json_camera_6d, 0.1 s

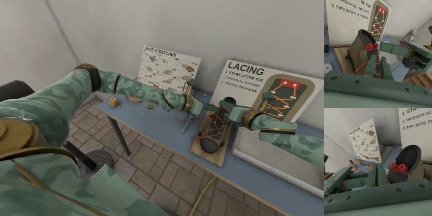R 263 -19 516, -28 -42 87, 93 11 35, 3. L 224 -1 526, 94 14 30, 22 40 -89, 14. Base. Camera 574, 0 -69 -72
{"right": {"position": [0.263, -0.019, 0.516], "rotation": [0.236, -0.903, -0.360, 0.932, 0.105, 0.347], "gripper": 0.003}, "left": {"position": [0.224, -0.001, 0.526], "rotation": [0.247, -0.906, -0.342, 0.221, 0.397, -0.891], "gripper": 0.014}, "base": [0.000, 0.000, 0.000]}

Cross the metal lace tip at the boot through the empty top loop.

{"right": {"position": [0.263, -0.019, 0.516], "rotation": [0.237, -0.903, -0.359, 0.932, 0.106, 0.347], "gripper": 0.000}, "left": {"position": [0.239, 0.004, 0.532], "rotation": [0.240, -0.903, -0.356, 0.218, 0.408, -0.886], "gripper": 0.014}, "base": [0.000, 0.000, 0.000]}
